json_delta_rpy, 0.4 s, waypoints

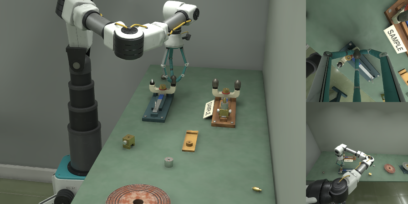R 438 -159 98, 0 0 -100, 24 -97 0, 19, tips 0 -16 198, 14 8 199, -14 8 199. Base. Camera 481 -2004 795, -6 91 -40, 100 7 -1

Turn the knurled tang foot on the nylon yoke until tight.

{"arm": {"position": {"x": -0.1, "y": -0.1, "z": 0.9}, "rotation": {"roll": 0.1, "pitch": 0.0, "yaw": -61.9}, "grip": 0.03, "thumb": {"thumb_x": 0.0, "thumb_y": 13.0, "thumb_z": -4.0}, "index": {"index_x": -20.1, "index_y": -10.8, "index_z": -8.1}, "middle": {"middle_x": 18.7, "middle_y": -9.0, "middle_z": -7.0}}, "base": {"forward": 0.0, "left": 0.1, "turn_left": 0.0}}
